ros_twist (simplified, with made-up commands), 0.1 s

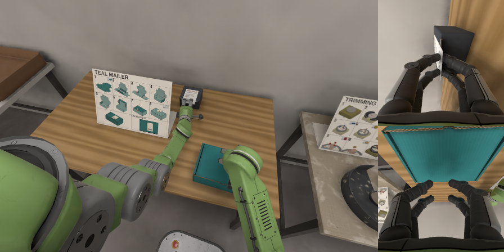R 453 -45 956, 51 0 -86, -1 100 -1, 29, tips 18 -23 147, 18 23 146, -18 23 147, -18 -23 147. L 777 250 856, 96 21 -21, -20 -4 -98, 0, tips 18 7 147, 18 -8 147, -18 -8 147, -18 7 147. Base. Camera 103 23 1587, 57 19 -80, 31 -95 0

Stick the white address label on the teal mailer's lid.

right_twist: {linear: {x: 0.000, y: 0.000, z: 0.000}, angular: {x: 0.00, y: 0.00, z: 0.00}}
right_gripper: {position: 0.030}
right_thumb: {thumb_x: 0.000, thumb_y: 0.000, thumb_z: 0.000}
right_index: {index_x: 0.000, index_y: 0.000, index_z: 0.000}
right_middle: {middle_x: 0.000, middle_y: 0.000, middle_z: 0.000}
right_ring: {ring_x: 0.000, ring_y: 0.000, ring_z: 0.000}
left_twist: {linear: {x: 0.000, y: 0.000, z: 0.000}, angular: {x: 0.00, y: 0.00, z: 0.00}}
left_gripper: {position: 0.000}
left_thumb: {thumb_x: 0.000, thumb_y: -0.044, thumb_z: -0.030}
left_index: {index_x: 0.000, index_y: 0.068, index_z: -0.052}
left_middle: {middle_x: 0.000, middle_y: 0.072, middle_z: -0.049}
left_ring: {ring_x: 0.000, ring_y: -0.074, ring_z: -0.050}
cmd_vel: {linear: {x: 0.000, y: 0.000}, angular: {z: 0.00}}
